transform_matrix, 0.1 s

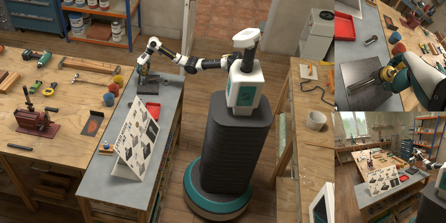R 615 -378 139, -1 0 -100, 75 66 -1, 49, tips 15 15 124, 23 79 125, 6 79 125, -10 43 56, -22 41 51. Base. Camera 431 1444 1607, 0 -70 -72, -100 -3 2
matrix: -0.661 0.750 -0.012 0.615 0.750 0.661 -0.001 -0.378 0.007 -0.010 -1.000 0.139; gripper: 0.049; thumb: 0.015 0.015 0.124; index: 0.023 0.079 0.125; middle: 0.006 0.079 0.125; ring: -0.010 0.043 0.056; little: -0.022 0.041 0.051
base: 0.000 0.000 0.000

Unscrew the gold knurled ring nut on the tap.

matrix: -0.315 0.949 -0.008 0.614 0.949 0.315 0.001 -0.378 0.004 -0.008 -1.000 0.139; gripper: 0.055; thumb: 0.015 0.011 0.124; index: 0.024 0.082 0.125; middle: 0.006 0.082 0.126; ring: -0.010 0.042 0.060; little: -0.021 0.040 0.054
